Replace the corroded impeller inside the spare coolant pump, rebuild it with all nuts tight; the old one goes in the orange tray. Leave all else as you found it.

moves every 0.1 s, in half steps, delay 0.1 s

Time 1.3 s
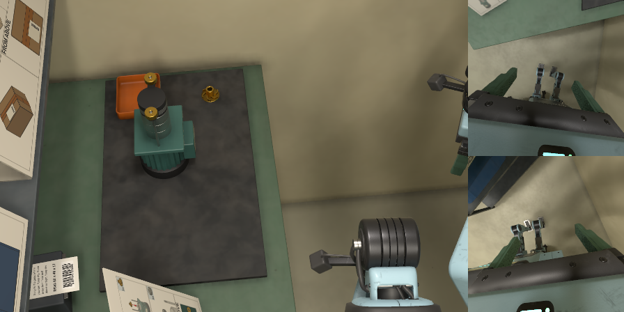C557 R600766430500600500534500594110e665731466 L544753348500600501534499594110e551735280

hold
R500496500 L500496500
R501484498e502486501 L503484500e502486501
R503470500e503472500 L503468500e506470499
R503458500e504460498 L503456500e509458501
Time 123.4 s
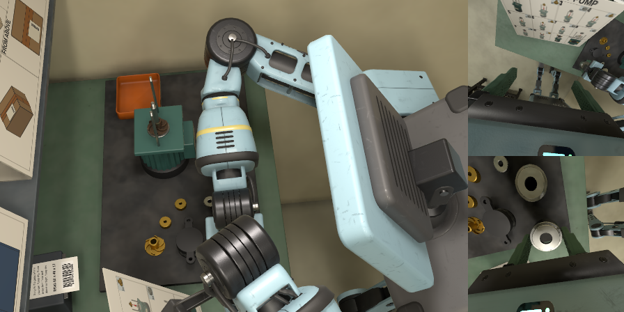C557 R490818402499599511600500506059e490736468 L495721330500600501478499598110e542703280

R503542500
R500518500
hold
hold
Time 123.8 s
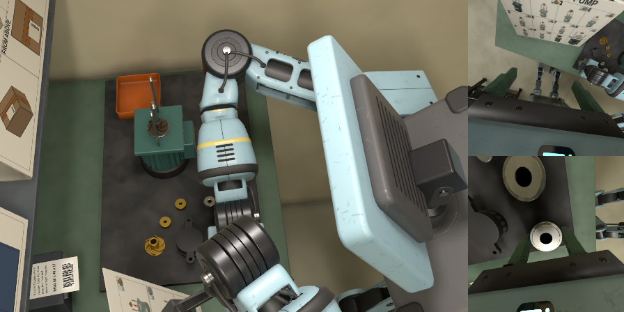C557 R490826401499599511600500506059e488742467 L495721330500600501478499598110e542703280

hold
R500502500500500500518
hold
hold
R500500500
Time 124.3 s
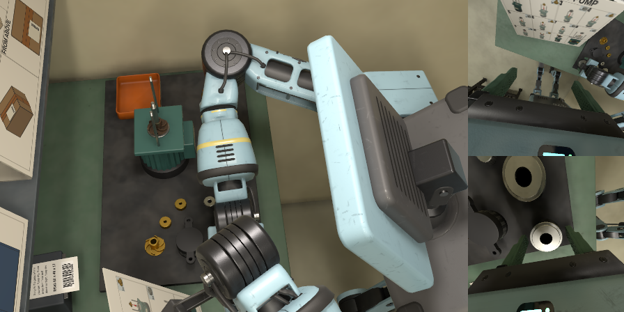C557 R490826402499599511600500506077e488742467 L495721330500600501478499598110e542703280

R500490500
R500472500
R499444502
R498416503e516462519
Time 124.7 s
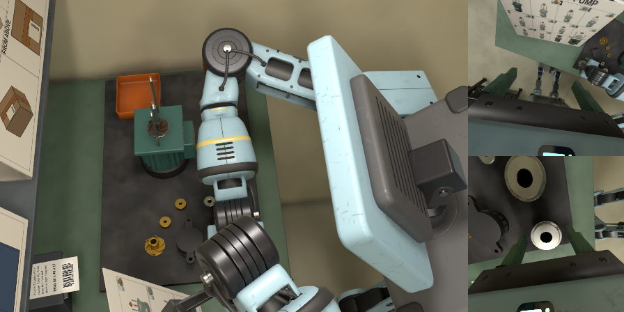C557 R490823401499599511600500506077e488741467 L495721330500600501478499598110e542703280

R495396507e523452526
R491386513e528450527
R484384523501500498460e531454532
R478384531501500498460e535456534
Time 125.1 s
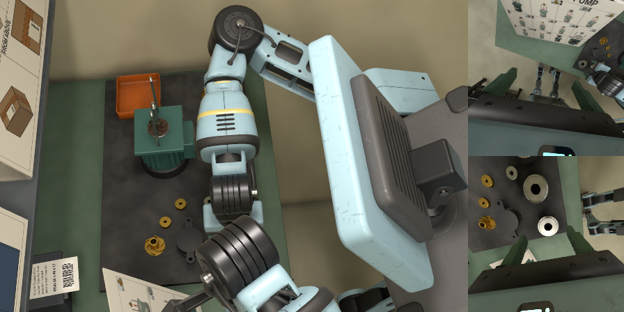C557 R489802403499599510600500506077e493731473 L495721330500600501478499598110e542703280

R471390541500500500465e537464538
R465398549e535476540
R459404562e534484542
R451416573e533492540
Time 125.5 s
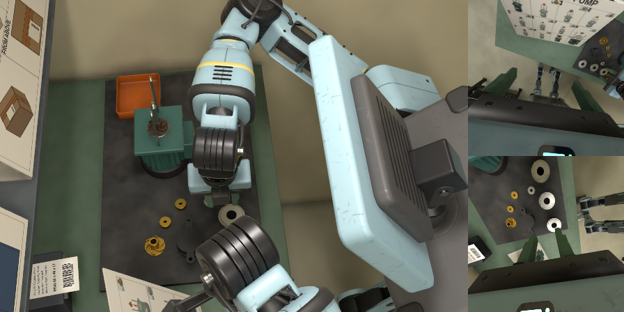C557 R482775413499600510600500507035e503723484 L495721330500600501478499598110e542703280

R445430581e532494538
R442446589e535488534
R437460595e538476527
R434474600e536480525
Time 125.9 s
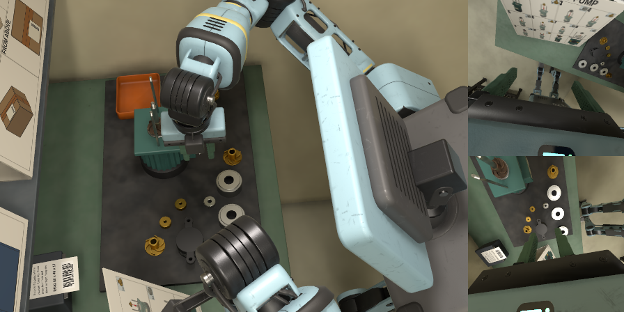C557 R470761431500600510600500506035e511720492 L495721330500600501478499598110e542703280

R431490603
R430506602
R431524601
R437542592
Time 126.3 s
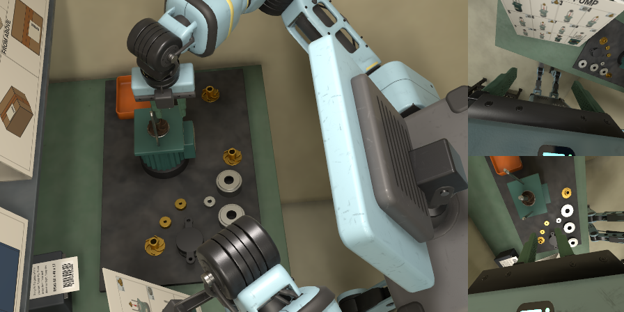C557 R458759451500600509600499506035e514721495 L495721330500600501478499598110e542703280

R448554576
R469560547
R484548523
R494524508
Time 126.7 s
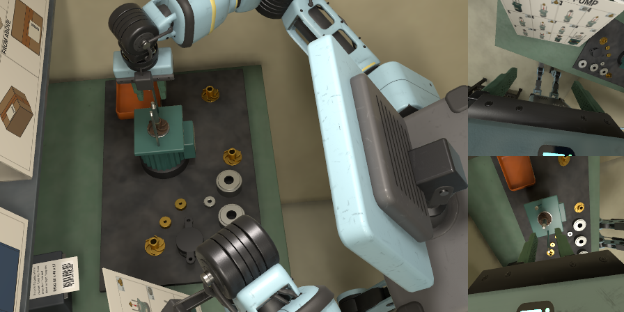C557 R448769467500600510600499506035e514726499 L495721330500600501478499598110e542703280

R499506502502500501500
hold
hold
hold
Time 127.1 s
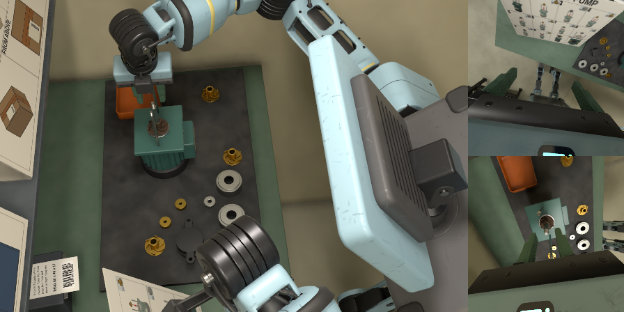C557 R447772468500599511600500507035e514727499 L495721330500600501478499598110e542703280

R501526498e498516506
R500554497
R498576499
R500582500
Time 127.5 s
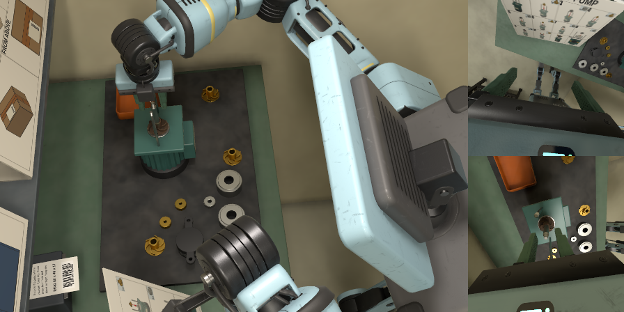C557 R447782468500599511600500507035e513731500 L495721330500600501478499598110e542703280

R502570501
R500550500
R500524500
R501508498500500500474
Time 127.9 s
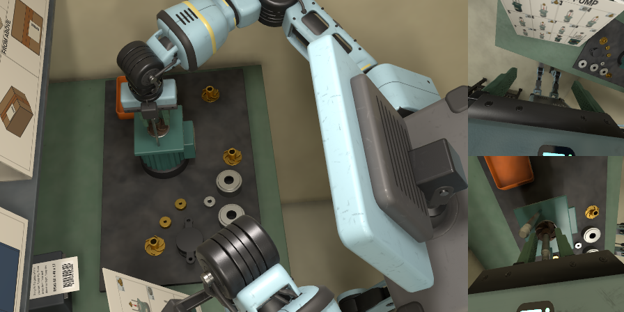C557 R447793468500599511600499506035e513734501 L495721330500600501478499598110e542703280

R501500498
hold
hold
hold
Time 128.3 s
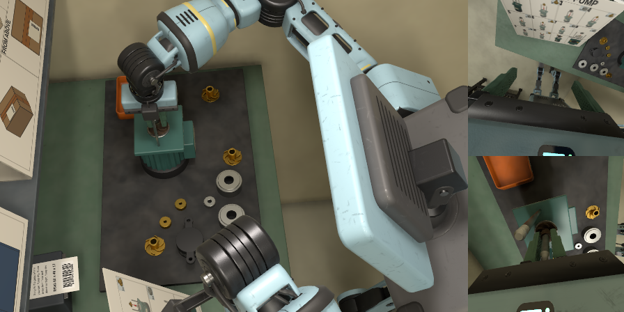C557 R447793468500599511600500506019e513735501 L495721330500600501478499598110e542703280

hold
R500484500
R500466500
R500436500e502486497
R499410502
R498390503
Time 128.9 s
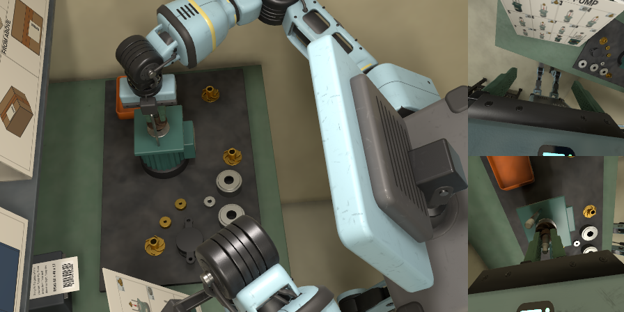C557 R447783468500599511600500506019e513731500 L495721330500600501478499598110e542703280

R496380509
R487396535
R478422563
R468468593
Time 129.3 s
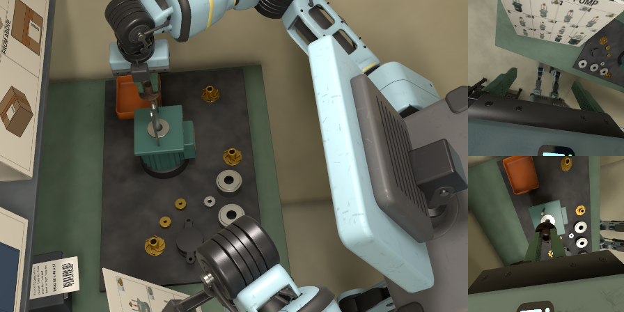C557 R446762471499599510600500507019e514724497 L495721330500600501478499598110e542703280

R463508611
R463546614
R468572604
R472594591
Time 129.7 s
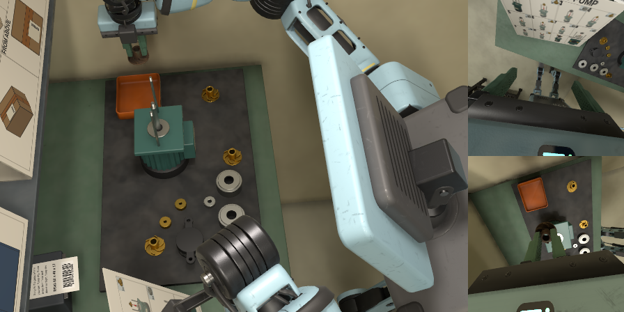C557 R438764495500599510600499506019e512727497 L495721330500600501478499598110e542703280

R477606574
R480618559
R485626546
R491630533
